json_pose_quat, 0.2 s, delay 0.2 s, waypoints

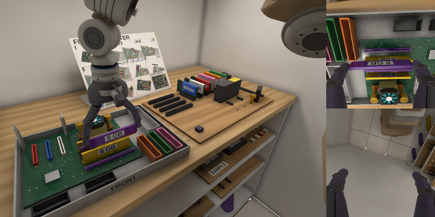R 404 -243 379, 0 0 -100, 0 100 0, 126, tips 0 -74 146, 0 74 147. L -124 624 90, 0 0 -100, -95 30 0, 126, tips 0 72 147, 0 -71 147. Base. Camera -356 288 378, 70 53 -49, 61 -79 2
{"right": {"position": [0.404, -0.243, 0.379], "rotation": [0.001, 0.000, -1.000, 0.000], "gripper": 0.126, "thumb": [0.000, -0.074, 0.146], "index": [0.000, 0.074, 0.147]}, "left": {"position": [-0.124, 0.624, 0.090], "rotation": [0.000, -0.592, 0.806, -0.001], "gripper": 0.126, "thumb": [0.000, 0.072, 0.147], "index": [0.000, -0.071, 0.147]}, "base": [0.000, 0.000, 0.000]}

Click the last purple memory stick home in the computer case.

{"left": {"position": [-0.150, 0.616, 0.060], "rotation": [0.000, -0.588, 0.809, 0.001], "gripper": 0.112, "thumb": [0.000, 0.026, 0.150], "index": [0.000, -0.001, 0.143]}}
